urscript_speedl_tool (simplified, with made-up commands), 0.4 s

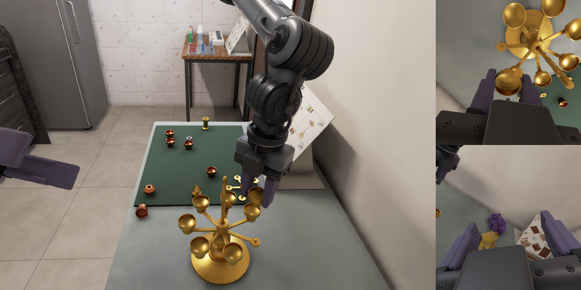R -167 167 212, 98 17 -10, 7 -79 -61, 94. L 91 378 400, -1 100 0, -80 -1 60, 38. Base. Camera 597, 2 55 84, 100 -3 0

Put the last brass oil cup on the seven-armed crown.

right: speedl(in_tool([0.000, 0.000, 0.000, 0.00, 0.00, 0.00]), a=5)
right: rq_move(0)
left: speedl(in_tool([0.039, -0.043, 0.093, 0.00, 0.00, 0.00]), a=5)
left: rq_move(177)
set_base([0.000, 0.000, 0.000])
